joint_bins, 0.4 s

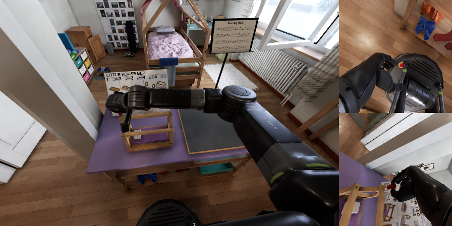R joints 81 9 -87 92 42 -47 19, 504 162 1027, 47 9 -88, 29 92 25, 19, tips 14 33 123, 23 63 128, 4 72 125, -12 74 121, -28 75 109. L joints -34 19 -3 72 56 -31 36, 68 259 510, -6 -76 -65, -42 -57 71, 60, tips 15 -9 124, 21 -84 126, 4 -84 125, -12 -85 122, -28 -87 109. Torso joints 343. Base. Head -8 46. Camera 75 -9 1436, 68 -10 -73, -14 -99 0

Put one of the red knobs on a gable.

126 128 128 128 125 130 129 13 128 128 128 128 128 128 128 128 128 128 128 128 128 128 128 128 128 128 128 128 128 128 160 128 128 128 128 128 128 128 128 128 128 128 128 128 128 128 128 128 128 128 128 128
